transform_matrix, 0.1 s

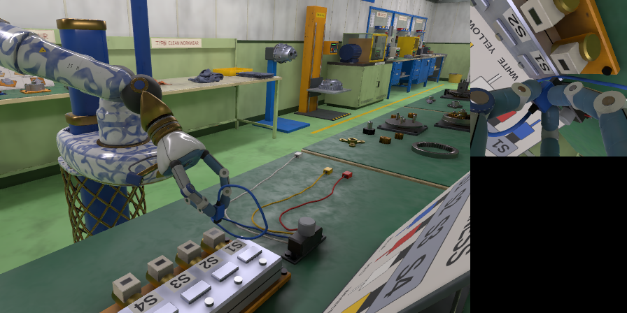R 603 -98 102, 71 9 -69, -42 85 -32, 12, tips 0 -17 146, 7 4 142, -15 10 146. Base. Camera 989 -416 376, -68 65 -34, 69 72 1
matrix: -0.560 -0.420 0.714 0.603 -0.523 0.848 0.087 -0.098 -0.642 -0.325 -0.695 0.102; gripper: 0.012; thumb: 0.000 -0.017 0.146; index: 0.007 0.004 0.142; middle: -0.015 0.010 0.146
base: 0.000 0.000 0.000

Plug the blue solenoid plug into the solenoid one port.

matrix: -0.533 -0.406 0.743 0.601 -0.517 0.851 0.094 -0.105 -0.670 -0.333 -0.663 0.095; gripper: 0.000; thumb: 0.000 -0.008 0.142; index: 0.006 0.004 0.142; middle: -0.007 -0.001 0.141
